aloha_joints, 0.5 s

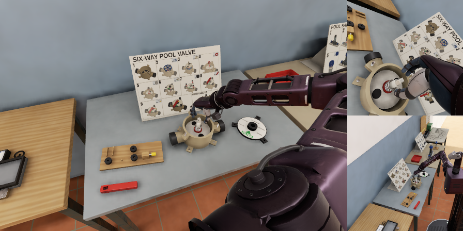R joints 35 94 -64 110 72 -26 16, 400 -401 948, -1 -1 -100, 98 18 -1, 41, tips 12 13 105, 20 66 106, 5 66 106, -8 34 54, -18 32 49. Torso joints 736. Base. Camera 113 -52 1456, 53 -40 -75, -61 -79 0
[0.609, 1.647, -1.110, 1.917, 1.258, -0.454, 0.279, 0.51, 0.012, 0.013, 0.105, 0.020, 0.066, 0.106, 0.005, 0.066, 0.106, -0.008, 0.034, 0.054, -0.018, 0.032, 0.049, 0.736, 0.000, 0.000, 0.000]

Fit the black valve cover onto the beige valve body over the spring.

[0.662, 1.779, -1.251, 1.865, 1.353, -0.344, 0.293, 0.66, 0.012, 0.006, 0.105, 0.020, 0.072, 0.106, 0.005, 0.072, 0.106, -0.008, 0.034, 0.055, -0.018, 0.033, 0.050, 0.736, 0.000, 0.000, 0.000]
